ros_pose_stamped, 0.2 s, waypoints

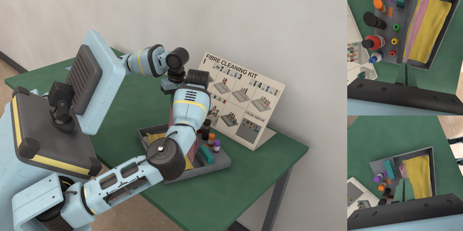R 594 -73 171, 0 0 -100, -100 2 0, 2. L 603 110 167, 0 0 -100, -100 1 0, 2. Base. Camera 81 -958 920, 36 75 -56, 91 -40 6
right_pose: {position: {x: 0.5935, y: -0.0727, z: 0.1709}, orientation: {x: 0.699, y: -0.715, z: 0.003, w: 0.000}}
right_gripper: {position: 0.0024}
left_pose: {position: {x: 0.6033, y: 0.1102, z: 0.1669}, orientation: {x: -0.704, y: 0.710, z: -0.002, w: 0.000}}
left_gripper: {position: 0.0023}
base: {forward: 0.0000, left: 0.0000, turn_left: 0.000}

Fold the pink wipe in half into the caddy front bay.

right_pose: {position: {x: 0.6049, y: -0.0746, z: 0.1632}, orientation: {x: 0.701, y: -0.713, z: 0.002, w: -0.001}}
right_gripper: {position: 0.0041}
left_pose: {position: {x: 0.6113, y: 0.1099, z: 0.1567}, orientation: {x: -0.704, y: 0.711, z: -0.003, w: 0.001}}
left_gripper: {position: 0.0030}
base: {forward: 0.0000, left: 0.0001, turn_left: 0.000}
